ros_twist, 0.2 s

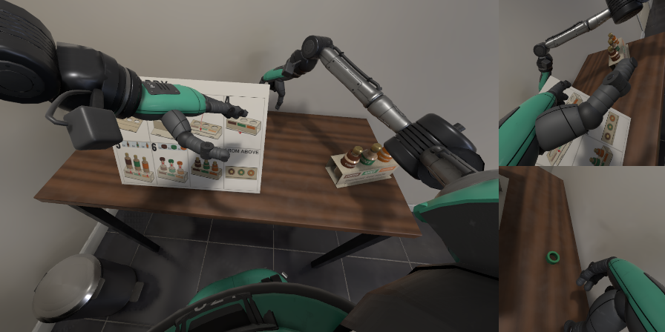R 638 -270 115, 1 1 -100, 83 56 2, 53, tips 15 13 125, 24 80 125, 6 81 126, -10 40 66, -22 39 59. L 368 -14 240, 6 -12 -99, -38 91 -13, 82, tips 116 -44 45, 27 -143 97, 3 -139 116, -7 -127 114, -17 -39 55. Base. Camera 120 -23 487, 57 -20 -80, -29 -96 3

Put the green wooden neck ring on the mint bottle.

right_twist: {linear: {x: 0.093, y: 0.170, z: -0.051}, angular: {x: -0.02, y: 0.02, z: 0.07}}
right_gripper: {position: 0.052}
right_thumb: {thumb_x: 0.000, thumb_y: 0.000, thumb_z: 0.000}
right_index: {index_x: 0.000, index_y: 0.000, index_z: 0.000}
right_middle: {middle_x: 0.000, middle_y: 0.000, middle_z: 0.000}
right_ring: {ring_x: 0.000, ring_y: 0.000, ring_z: 0.000}
right_little: {little_x: 0.000, little_y: 0.000, little_z: 0.000}
left_twist: {linear: {x: 0.000, y: 0.000, z: 0.000}, angular: {x: 0.00, y: 0.00, z: 0.00}}
left_gripper: {position: 0.081}
left_thumb: {thumb_x: 0.000, thumb_y: 0.000, thumb_z: 0.000}
left_index: {index_x: 0.000, index_y: 0.000, index_z: 0.000}
left_middle: {middle_x: 0.000, middle_y: 0.000, middle_z: 0.000}
left_ring: {ring_x: 0.000, ring_y: 0.000, ring_z: 0.000}
left_little: {little_x: 0.000, little_y: 0.000, little_z: 0.000}
cmd_vel: {linear: {x: 0.000, y: 0.000}, angular: {z: 0.00}}
